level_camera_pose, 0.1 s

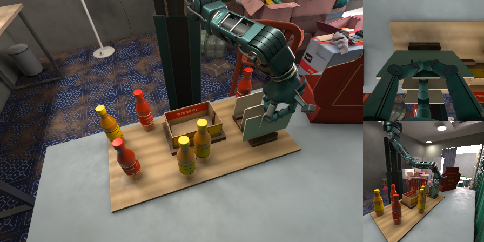R 248 462 403, 0 100 -1, -97 0 23, 0, tips 0 -7 151, 6 3 152, -9 5 153. Base. Camera 1398, -6 75 66, 100 8 0
R562616351500600499403500523000t500500500i500500500m500500500 B500500500

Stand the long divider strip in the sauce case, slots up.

R560607350500600499403500523029t500521485i471484476m532481473
